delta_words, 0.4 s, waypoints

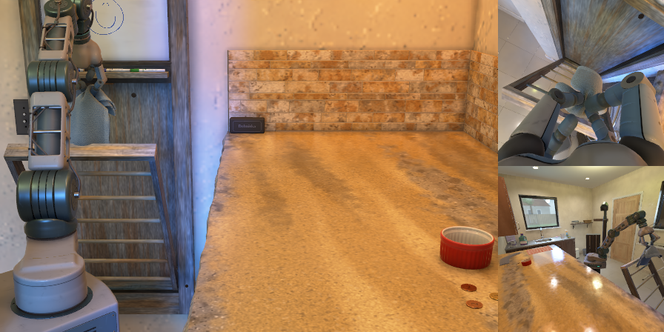R -464 260 1752, -6 90 44, 95 19 -26, 8, tips 0 -7 156, 20 0 125, 0 20 158, -20 0 125. Camera 1526, 0 27 96, 100 0 0

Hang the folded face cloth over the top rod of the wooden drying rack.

R left 3 down 25 near 30 tipnear 9 ccw 4 tipright 3 close 8t500507496i500500500m500486493r500500500
